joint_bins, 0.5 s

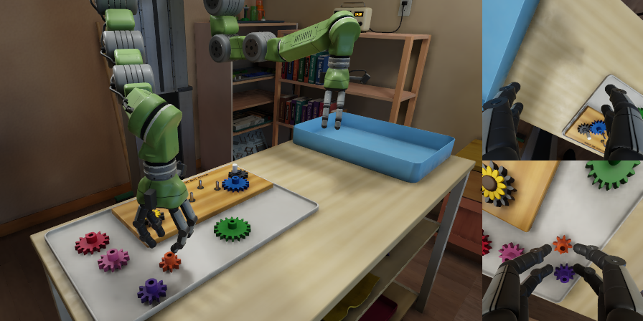R joints 17 31 23 41 140 117 90, 607 -361 859, -1 0 -100, 83 55 -1, 33, tips 18 -24 147, 18 25 146, -18 25 147, -18 -24 146. L joints 5 4 79 26 126 140 -116, 566 239 996, 0 0 -100, 55 -84 0, 126, tips 18 74 147, 18 -74 147, -18 -74 147, -18 74 147. Torso joints 749. Camera 1119 -601 1279, -69 59 -41, 65 76 1

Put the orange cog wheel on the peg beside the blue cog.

132 145 110 115 139 109 135 66 128 128 128 128 128 128 128 128 128 128 128 128 128 128 128 128 128 128 128 255 128 128 128 128 128 128 128 128 128 128 128 128 128
